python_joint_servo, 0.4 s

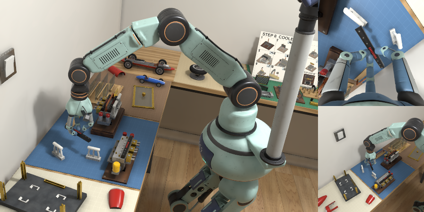R joints 5 41 79 1 51 9, 577 -48 94, 1 0 -100, 97 -25 1, 8, tips 0 -11 145, 17 9 146, -6 0 145. Torso joints 270. Base. Camera 589 962 851, -25 -81 -52, -97 21 14
arm.servo_j([0.081, 0.715, 1.381, 0.015, 0.890, 0.161])
arm.gripper.move(0.008)
arm.move_thumb(0.000, -0.011, 0.145)
arm.move_index(0.017, 0.009, 0.146)
arm.move_middle(-0.006, 0.000, 0.145)
torso.move(0.270)
base.move(0.000, 0.000, 0.000)

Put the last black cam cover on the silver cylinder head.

arm.servo_j([0.047, 0.602, 1.566, 0.011, 0.825, 0.502])
arm.gripper.move(0.000)
arm.move_thumb(0.000, -0.005, 0.142)
arm.move_index(0.004, 0.003, 0.140)
arm.move_middle(0.005, -0.003, 0.139)
